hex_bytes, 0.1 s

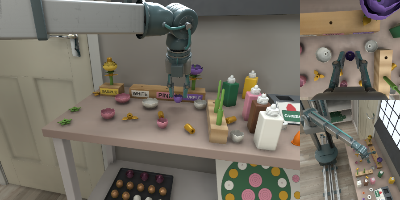R 89 214 586, 8 94 33, 97 0 -23, 30. Base. Camera 1077, -1 38 92, 100 1 0

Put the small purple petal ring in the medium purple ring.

89E84A71C80C8007D9C9D800800800
